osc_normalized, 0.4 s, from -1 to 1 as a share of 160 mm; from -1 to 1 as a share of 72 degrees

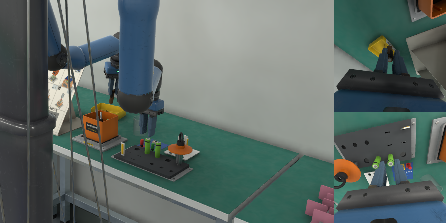R 385 -64 99, 0 0 -100, 3 100 0, 24. L 542 213 148, 13 25 -96, -80 60 5, 17. Base. Camera -966 -957 765, 80 49 -34, 54 -84 7

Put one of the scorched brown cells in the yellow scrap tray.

[0.000, 0.000, 0.000, 0.000, 0.000, 0.000, 0.49, 0.266, 0.438, -0.250, 0.105, -0.096, 0.072, 0.83, 0.000, 0.000, 0.000]
